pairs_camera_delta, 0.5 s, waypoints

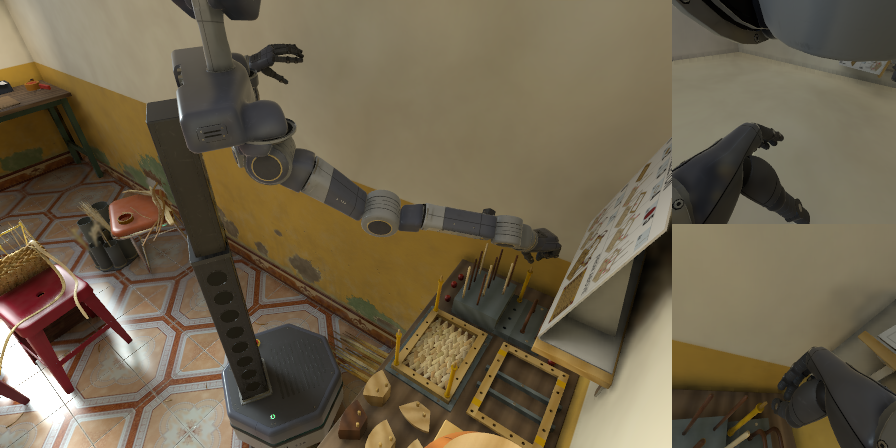R 562 91 1082, 30 66 69, 87 -49 9, 7, tips 15 30 124, 16 58 126, 5 46 115, -10 40 66, -22 39 60. L -146 -511 1280, 86 14 48, -50 33 80, 96, tips 15 12 123, 21 -106 124, 4 -106 125, -13 -107 122, -28 -104 102. Base. Camera 980, -5 -79 -62

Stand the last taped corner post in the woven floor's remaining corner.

R: position x=+1 y=+11 z=+10 grip=+2 thumb thumb_x=+0 thumb_y=+0 thumb_z=+0 index index_x=+0 index_y=+0 index_z=+0 middle middle_x=+0 middle_y=+4 middle_z=+7 ring ring_x=+0 ring_y=+0 ring_z=-1 little little_x=+0 little_y=+0 little_z=+0 | L: position x=+1 y=+0 z=+0 | base forward=+0 left=+0 turn_left=+0.0
